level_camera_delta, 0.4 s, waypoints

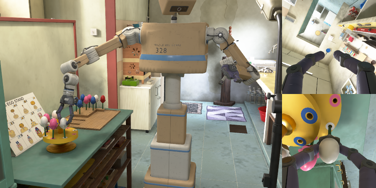R -427 505 1507, -16 95 -26, 87 1 -48, 33, tips 0 -25 146, 0 25 146. L 407 224 1269, -19 14 -97, 85 52 -9, 16, tips 0 16 146, 0 -16 147. Base. Camera 691, 0 23 97, 100 1 0

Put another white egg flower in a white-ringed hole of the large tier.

R500496500500500500510t500494500i500506500 L500500500t500500500i500500500 B501500501
